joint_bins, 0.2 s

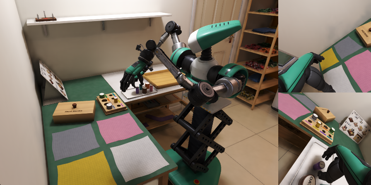R joints 32 139 -82 129 57 7 48, 239 -518 80, 0 1 -100, 99 -16 -1, 43, tips 15 17 124, 23 76 125, 6 75 125, -10 40 66, -21 39 60. L joints 98 10 -54 81 48 -107 52, 566 -4 375, 0 1 -100, -100 0 0, 96, tips 15 12 123, 21 -106 124, 4 -106 125, -13 -107 122, -28 -104 102. Torso joints 244. Base. Camera 992 795 815, -45 -76 -47, -86 50 0

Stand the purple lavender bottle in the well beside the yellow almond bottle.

142 118 118 125 127 119 120 115 128 128 128 128 128 128 128 128 128 128 128 128 128 128 128 128 128 128 128 128 128 128 255 128 128 128 128 128 128 128 128 128 128 128 128 128 128 128 128 128 128 128
